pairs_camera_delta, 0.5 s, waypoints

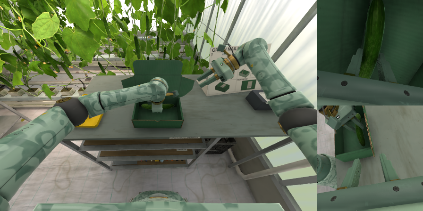R 210 -117 521, -72 45 53, 2 -75 66, 40. L -6 7 597, 0 32 95, -1 95 -32, 30. Base. Head 0 49. Camera 512, 0 -66 -75

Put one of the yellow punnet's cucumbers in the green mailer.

R: position x=+0 y=+0 z=+0 | L: position x=+0 y=+10 z=+27 rotation rx=+0.2 ry=+0.1 rz=+0.0 grip=-3 | base forward=+0 left=+0 turn_left=+0.0
